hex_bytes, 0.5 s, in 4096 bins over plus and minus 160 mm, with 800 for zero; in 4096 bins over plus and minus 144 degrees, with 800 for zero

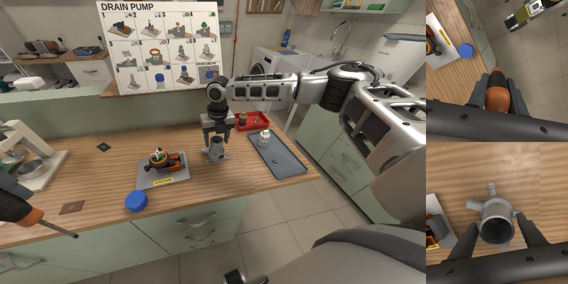R 15 382 398, 0 100 0, 96 0 27, 66. L -270 181 74, 2 100 -2, -38 -1 -93, 29. Base. Head -20 44. Camera 468, 0 69 72, 100 0 0

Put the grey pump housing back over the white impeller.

7F77FE84F8027F87F9C3F800800800800800800FFF800800800800800
